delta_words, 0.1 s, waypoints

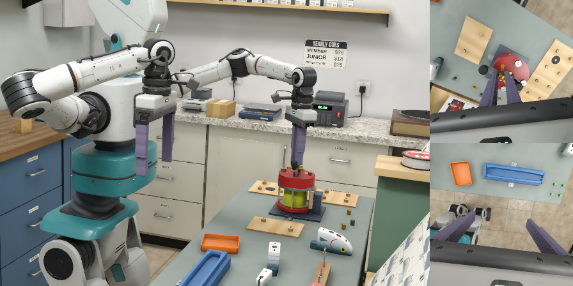R -120 383 1358, 0 100 0, -33 0 -94, 128. L 280 476 1810, 0 100 0, -30 0 95, 17. Base. Camera 654, 1 23 97, 100 -5 0

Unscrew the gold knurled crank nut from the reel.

R right 0 tipaway 0 L down 1 ccw 41 close 9 B500500500
